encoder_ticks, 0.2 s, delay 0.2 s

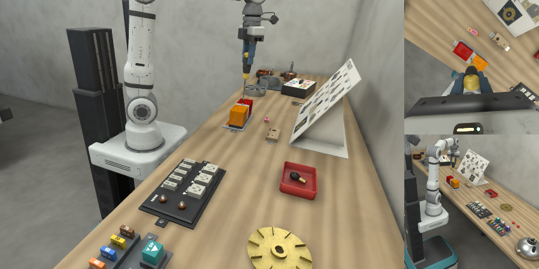R joints -36 0 96 0 84 -7, 394 238 261, 0 0 -100, 68 -73 1, 31. Torso joints 368. Base. Camera 609 -700 423, -34 82 -46, 91 40 3
1643,2048,3145,2045,2998,1965,31,368,0,0,2048

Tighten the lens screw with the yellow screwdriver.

1645,2049,3143,2048,2998,1327,0,368,0,0,2048
